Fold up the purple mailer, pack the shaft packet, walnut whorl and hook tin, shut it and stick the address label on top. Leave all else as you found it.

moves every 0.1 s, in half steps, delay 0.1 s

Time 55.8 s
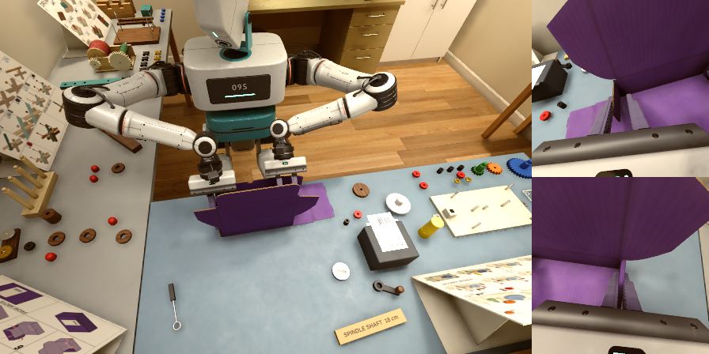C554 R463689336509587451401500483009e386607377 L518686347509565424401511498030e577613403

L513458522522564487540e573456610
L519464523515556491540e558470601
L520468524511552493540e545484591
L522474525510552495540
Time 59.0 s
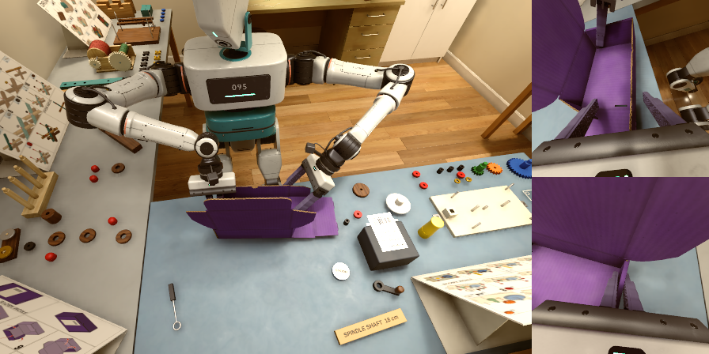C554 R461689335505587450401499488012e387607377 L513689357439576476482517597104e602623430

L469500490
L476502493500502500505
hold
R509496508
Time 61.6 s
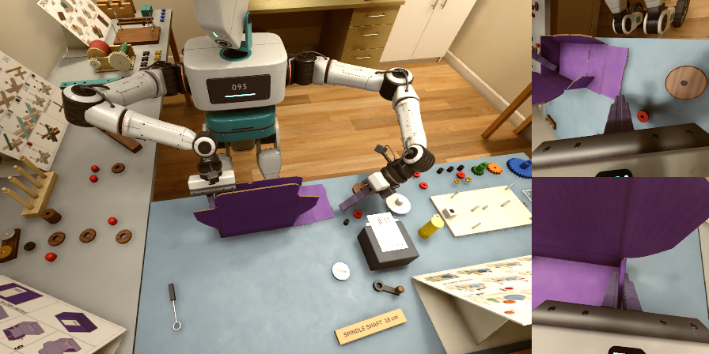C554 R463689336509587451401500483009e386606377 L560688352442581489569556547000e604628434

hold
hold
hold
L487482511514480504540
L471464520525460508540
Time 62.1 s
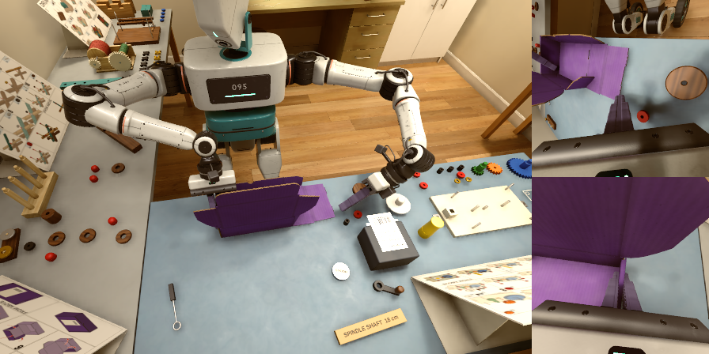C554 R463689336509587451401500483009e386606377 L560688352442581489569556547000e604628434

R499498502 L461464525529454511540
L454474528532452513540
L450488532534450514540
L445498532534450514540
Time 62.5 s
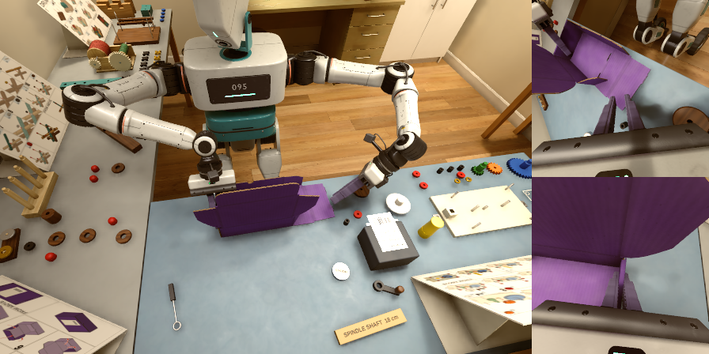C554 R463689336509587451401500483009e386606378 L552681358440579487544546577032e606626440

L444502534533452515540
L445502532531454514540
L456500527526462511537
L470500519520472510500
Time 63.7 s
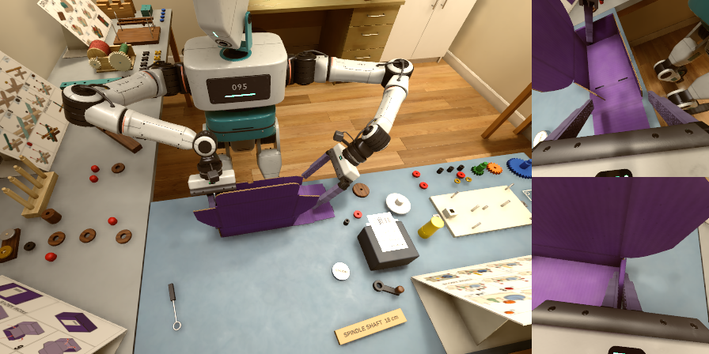C554 R463689336509587451401500483009e386606378 L532686366437575482493517598128e608627446

L478518482500488500460
L485506479500482500460
L487500476500486500500
L486500473
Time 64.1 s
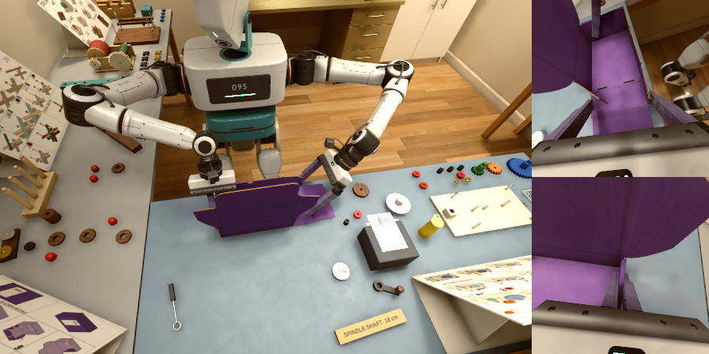C554 R463689336509587451401500483009e386606378 L527689362439575477484517597125e607626442

L485500479500500500460
L483498490500500500466
L488498497
L491500499498500499515
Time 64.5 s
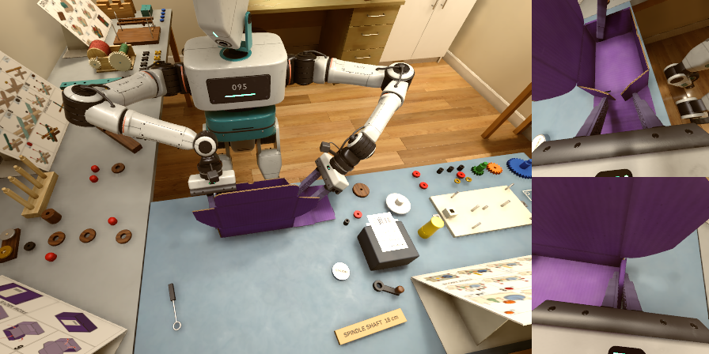C554 R463689336508587451401500484009e387606377 L524689358439576477484517597058e605625437

L483500497
L468500495499500502533
L459500491
L455502489500500500540
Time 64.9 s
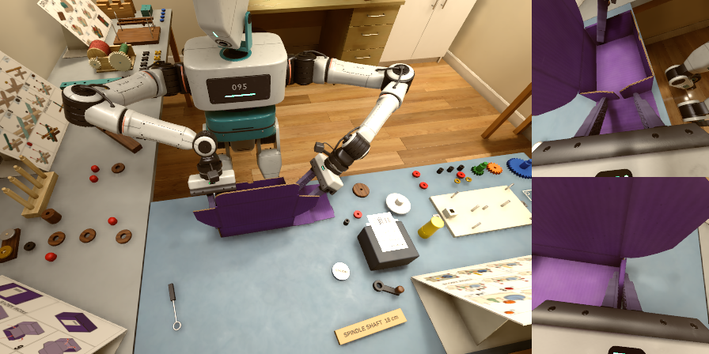C554 R463689336509587451402500483009e386606378 L519689358439575476484517597073e604625434

L457500490500500500521
L461500490
L465498492
L472500497500500500504e488488481
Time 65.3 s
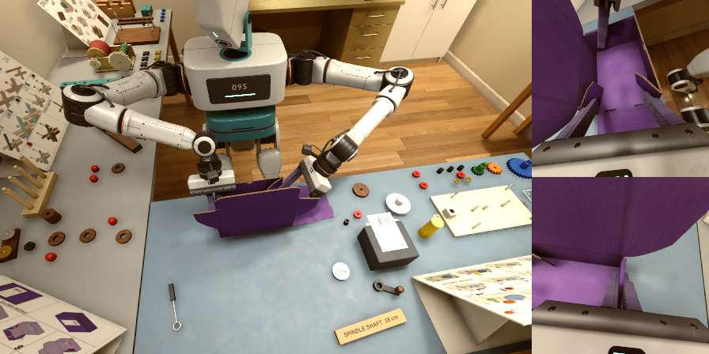C554 R462689336508587451402500483009e386606378 L510689355439576476484517597104e601623427

L484500500
hold
hold
L504500500499500502490
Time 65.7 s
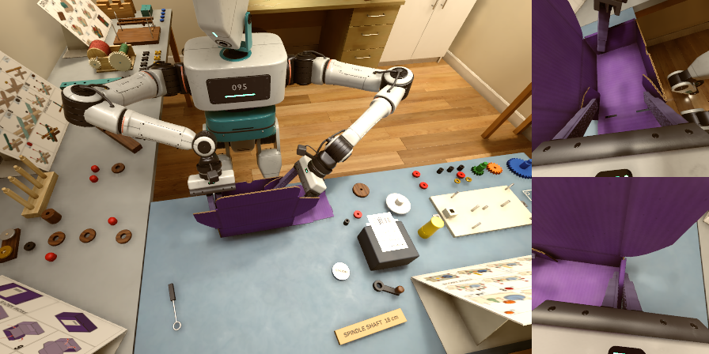C554 R462689336509587451402500482009e386606378 L508689355439576476484517597108e599622425

L541496509499500502490
L584492516498504499490
L606486515485524491460
L609484510470548484460
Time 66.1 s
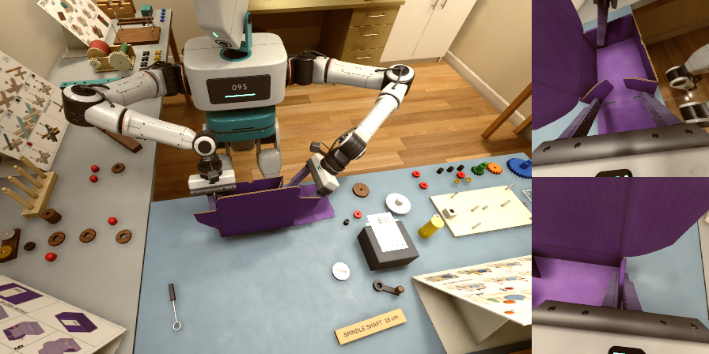C554 R463689336509587451402500483009e386606378 L520687357439576477487520597087e603624432

L610488504463564480460e512510531
L610494497460572478460e504504512
L606504483459576479460e496502488
L600516470459574482460
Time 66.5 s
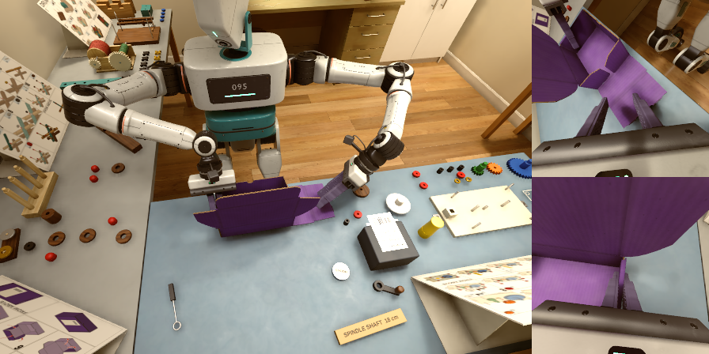C554 R463689336509587451401500483009e386606378 L544685357440579484537545581050e606627440

L582516470468560487461
L557512479477544491500
L530506490488524493500
L509502496
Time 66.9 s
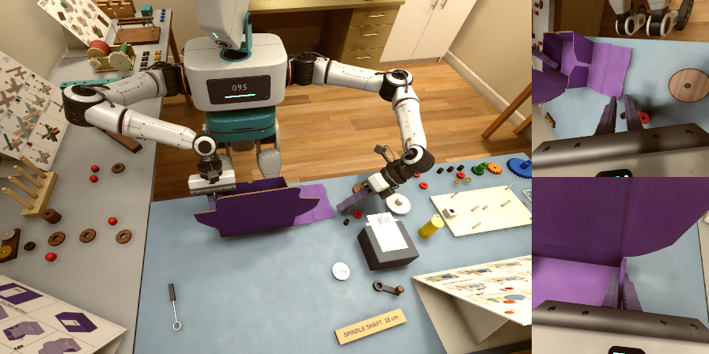C554 R463689336509587451401500483009e386606378 L559688352441580490568555548017e604629434

L503500499498500499500
hold
hold
hold
R500504500501500494500 L503512502
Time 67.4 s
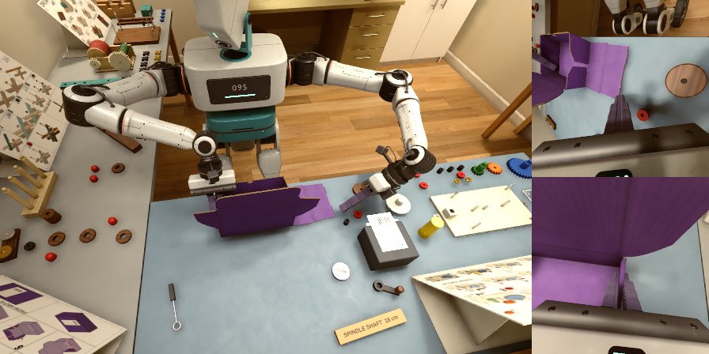C554 R463689336509587451401500483009e386606378 L560688352442581490569555547000e604629433

R497506501503500488500 L505522503501500498500
R496508500503500483500 L500522500
R496508500504500482500 L491514499
R497506501504500486500 L479508496
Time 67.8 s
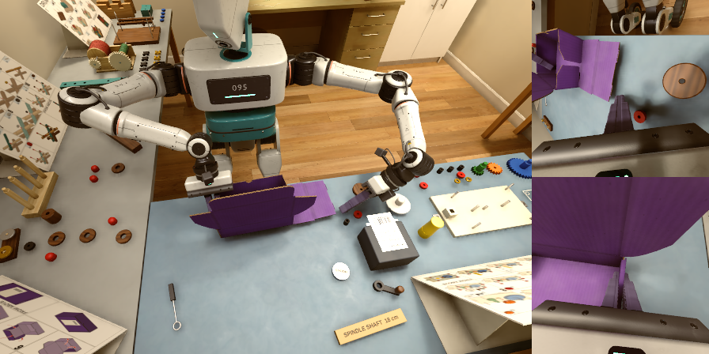C554 R462690336515586452402508483009e381609379 L560692352442581490569555547000e604630433

R498502499500500493500 L468504495
L459500491
L456494492
R502502501497500505500 L471482494496504500500
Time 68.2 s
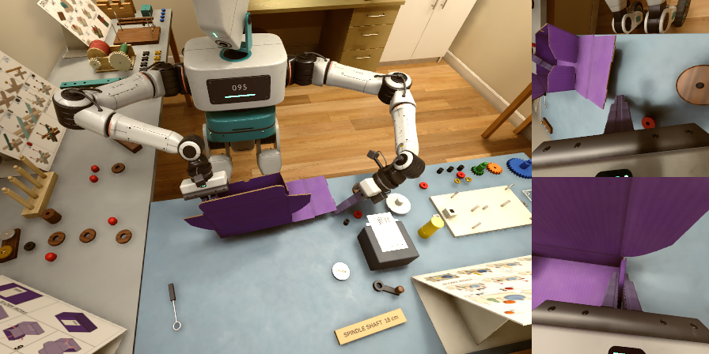C554 R462691336521586454403515483009e377611380 L554693351443581491570555547000e603630431

R503502499495500511500 L488470497491508499500
R506502501496500514500 L489462498491512499500
R504502500496500514500 L485458498491514499540
R503502499497500512500 L477454495491514499540e495480492
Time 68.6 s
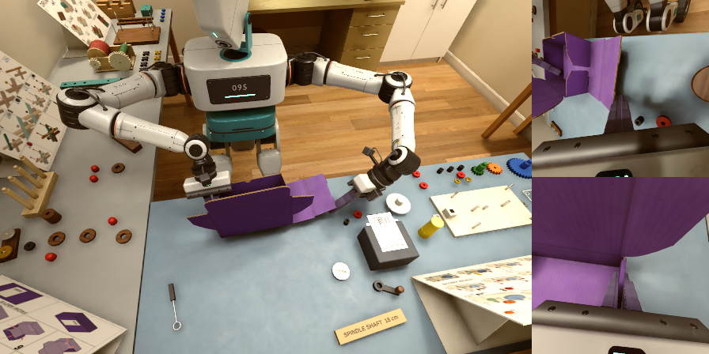C554 R462691336515587453402508483009e381609379 L549687350443581490572556540000e602629430

R501502498496500510500 L474456496492512498540e494476491
L483474497496506500540
R500502500 L494492499500502500540
L498498499500500500540
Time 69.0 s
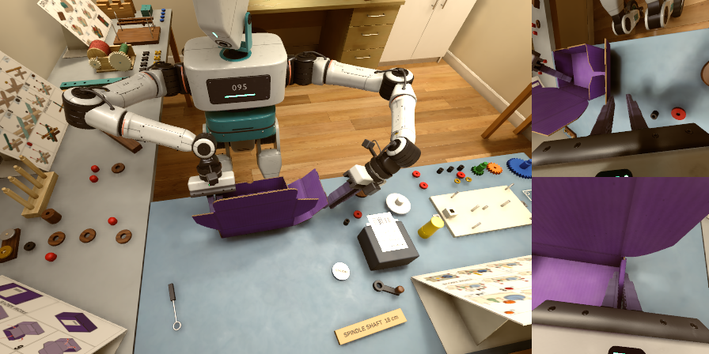C554 R463691336509587452401501483009e386608377 L545679349443581490576557531038e601625429

L498500499500500500524
hold
L497502498496500502500
L475502494480508509500
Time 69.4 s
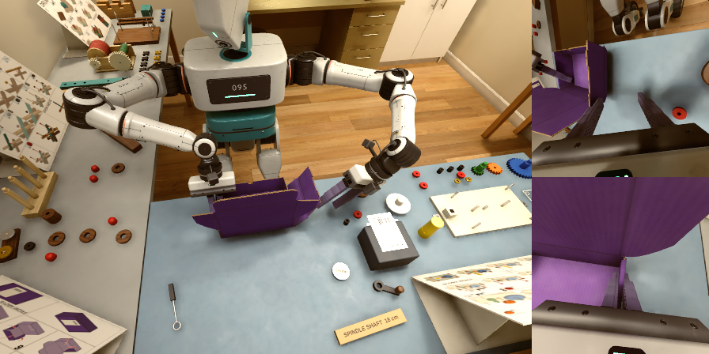C554 R463691336509587451401501484009e386608377 L545678349443581490576557531080e601625429

L451504491466516517494
L440506487467516524500
L442508483476512528480
L451506484484510523500
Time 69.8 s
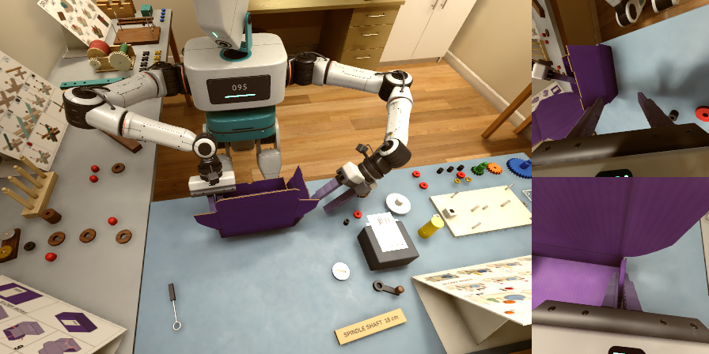C554 R463691336509587451401501483009e386608377 L536679347432571481570570511075e603630432

L458502488488508516500
L456498492494504510500
L455494493498502508500
L471494494
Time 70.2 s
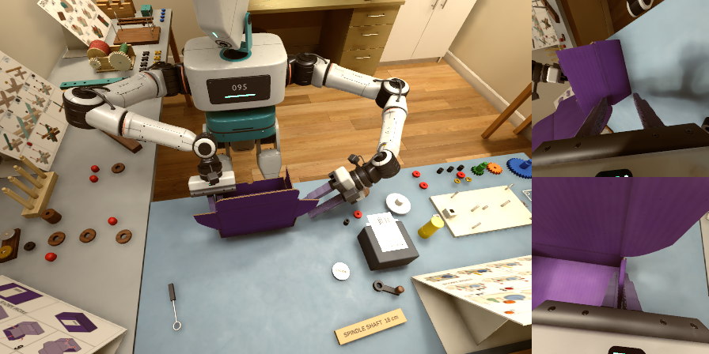C554 R463691336509587451401501483009e386608377 L526680345422559479560580501060e602635430

L489498498
hold
hold
L476494497500500504486e497494493
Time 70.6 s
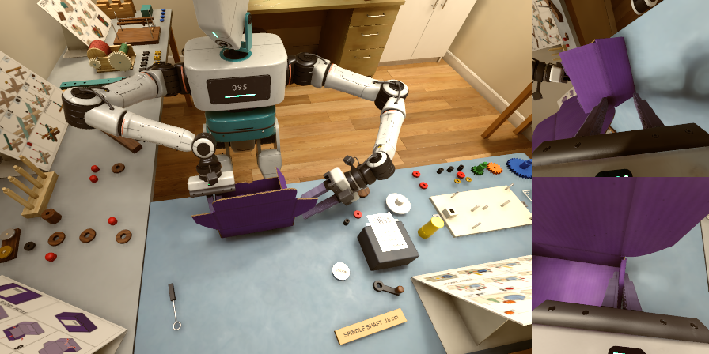C554 R462691336510587451401502483009e385608377 L522679344421557479559581500060e602635428

L458492496498500503500
L461498499492498479500
L477510503484492450500
L490512501474486442500
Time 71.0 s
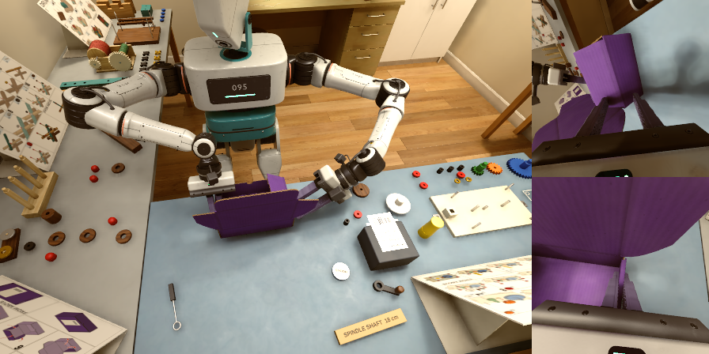C554 R462691336509587451401500483009e385608377 L516678343427564475566575497049e601633427

R503502499500500500500 L497514501470484446500e491426499
L498514499468484450500
L499512497469482455500
L500510496469478458500
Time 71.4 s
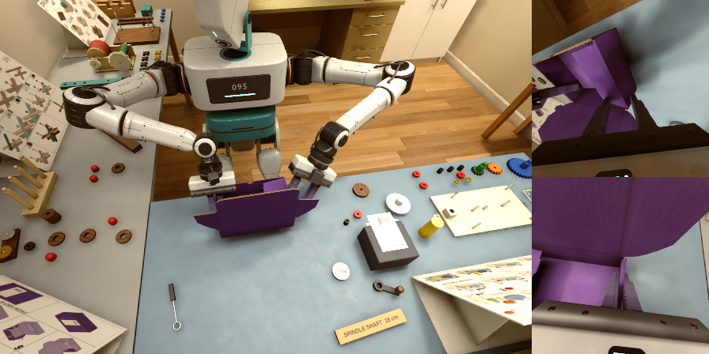C554 R463691336509587451402500483009e386608377 L515680343461578450591541493046e598617426

L501506494471480463500
L501502494482488480500
L503502495
hold
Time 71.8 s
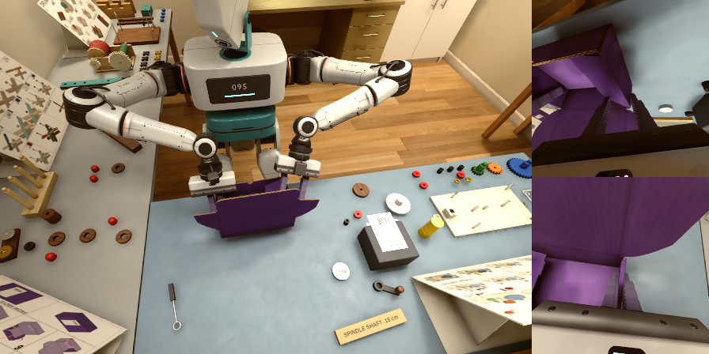C554 R463691336509587451401500483009e386608377 L514681343483573434598521499046e592612418

hold
L508518495489490477497
L514530492474478454500
L512534491468474445474
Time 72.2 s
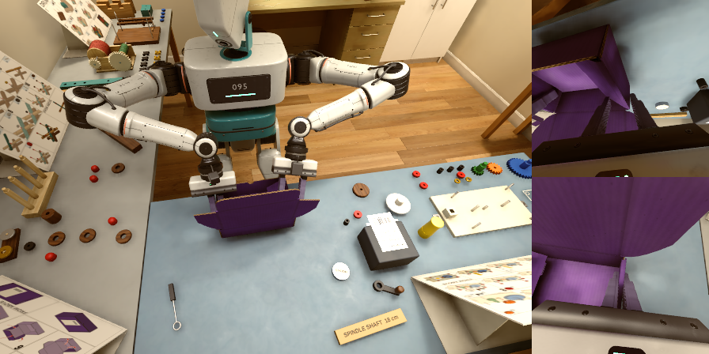C554 R463691336509587451401500483009e386608377 L515683342495570429599510503046e589612414

L512528491470476449470
L505518496484486469500
L504518500498494487490
L506518501502496501490
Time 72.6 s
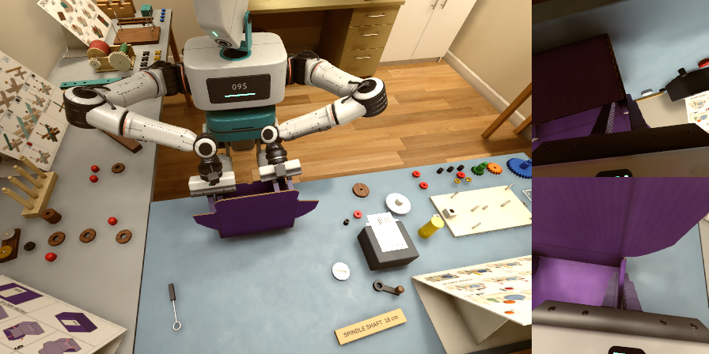C554 R462691336508587451401500483009e387607377 L517685341521553418598486516026e569614398

L510516504501496510490
L510514504501496514490
L512510503501496514490
L512510503502496508490
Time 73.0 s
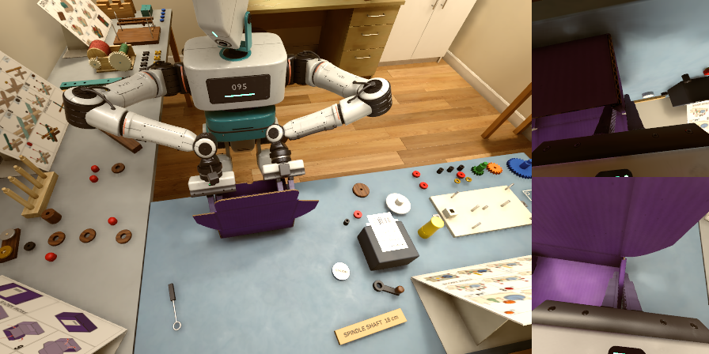C554 R462691336509587451401500483009e386608377 L518685341515553417599498516018e574616400

L509510501503498499492
L507510500503498495493
L507510500505498496493
L507510500504498498493
